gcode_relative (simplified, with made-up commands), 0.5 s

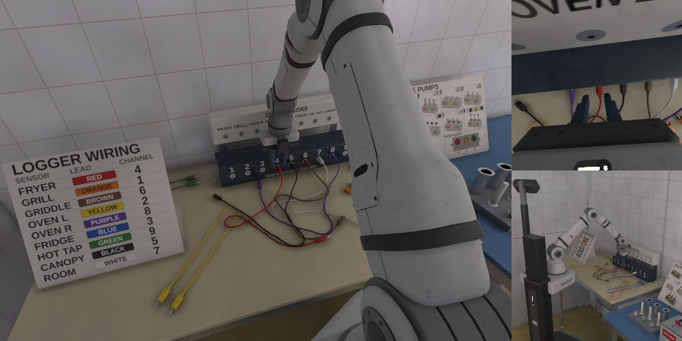R 598 -290 79, 12 -5 -99, -42 -91 -1, 27. Base. Camera 70 199 568, 65 -49 -58, -63 -78 -5

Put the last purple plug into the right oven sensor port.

G91 G1 X11.2 Y47.1 Z-2.2 A-0.1 B-0.2 C-6.4 S27.3
